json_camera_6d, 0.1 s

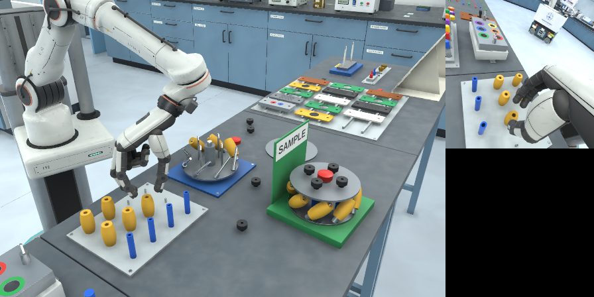R -188 93 936, 6 95 30, -98 11 -17, 38, tips 21 36 177, 33 96 178, 9 96 178, -14 57 94, -31 56 84. Camera 616, -2 -87 -48
{"arm": {"position": [-0.188, 0.093, 0.936], "rotation": [0.200, 0.282, -0.938, -0.978, 0.115, -0.174], "gripper": 0.038, "thumb": [0.021, 0.036, 0.177], "index": [0.033, 0.096, 0.178], "middle": [0.009, 0.096, 0.178], "ring": [-0.014, 0.057, 0.094], "little": [-0.031, 0.056, 0.084]}}

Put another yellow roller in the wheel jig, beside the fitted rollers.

{"arm": {"position": [-0.188, 0.109, 0.946], "rotation": [0.200, 0.281, -0.939, -0.978, 0.117, -0.173], "gripper": 0.039, "thumb": [0.021, 0.036, 0.177], "index": [0.033, 0.096, 0.178], "middle": [0.009, 0.096, 0.178], "ring": [-0.014, 0.057, 0.093], "little": [-0.030, 0.056, 0.084]}}
